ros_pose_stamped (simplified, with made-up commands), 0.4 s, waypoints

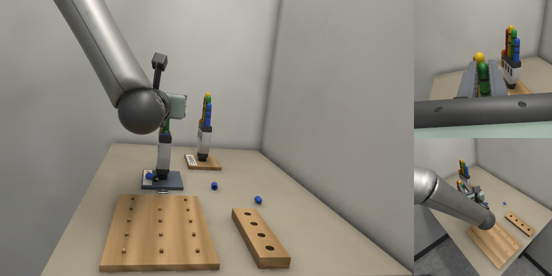R 602 66 209, 21 98 0, 98 -21 0, 14. Base. Camera 577 -678 281, 17 96 -20, 98 -15 10
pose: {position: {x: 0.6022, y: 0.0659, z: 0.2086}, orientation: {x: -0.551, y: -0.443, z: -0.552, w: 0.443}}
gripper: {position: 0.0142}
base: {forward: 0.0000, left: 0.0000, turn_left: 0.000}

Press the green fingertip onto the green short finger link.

pose: {position: {x: 0.6021, y: 0.0657, z: 0.2095}, orientation: {x: -0.550, y: -0.443, z: -0.553, w: 0.444}}
gripper: {position: 0.0292}
base: {forward: 0.0000, left: -0.0001, turn_left: 0.000}
